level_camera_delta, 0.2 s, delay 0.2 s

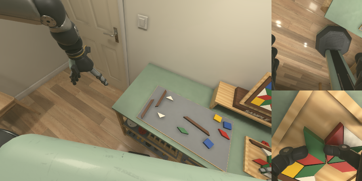R 734 702 -15, -4 100 -1, -98 -5 -17, 22, tips 0 -22 129, 23 87 142, 0 18 131, -23 91 138. L -220 407 345, 0 100 0, 99 0 -17, 126, tips 0 76 145, 23 -74 147, 0 -74 147, -23 -74 147. Base. Camera 728, 0 82 58, 100 0 0

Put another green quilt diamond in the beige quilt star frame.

R498500501500500500486t500503498i500503498m500496498r500500500 L500500500500500500500 B500500500
